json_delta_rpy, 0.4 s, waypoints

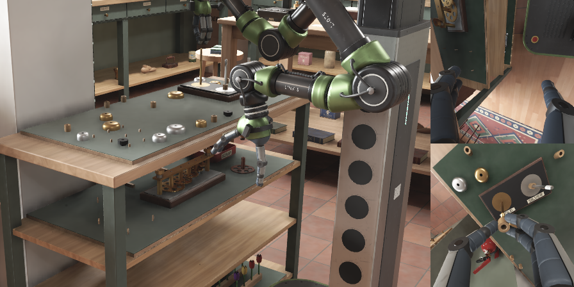R 662 -305 199, -2 1 -100, -89 46 3, 8, tips 0 -13 145, 12 13 147, -12 11 147. L 176 216 -8, 39 -2 -92, -92 5 -39, 126, tips 0 75 145, 12 -74 147, -12 -74 147. Base. Camera -638 1574 565, 52 -80 -31, -83 -55 3

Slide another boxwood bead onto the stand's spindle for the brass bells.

{"right": {"position": {"x": -0.1, "y": 0.9, "z": -11.4}, "rotation": {"roll": 0.5, "pitch": 1.0, "yaw": 0.0}, "grip": 0.00, "thumb": {"thumb_x": 0.0, "thumb_y": 5.6, "thumb_z": -2.1}, "index": {"index_x": 0.0, "index_y": -5.1, "index_z": -1.9}, "middle": {"middle_x": 0.0, "middle_y": -3.3, "middle_z": -1.3}}, "left": {"position": {"x": 0.0, "y": 0.2, "z": 0.0}}, "base": {"forward": 0.0, "left": 0.1, "turn_left": 0.0}}
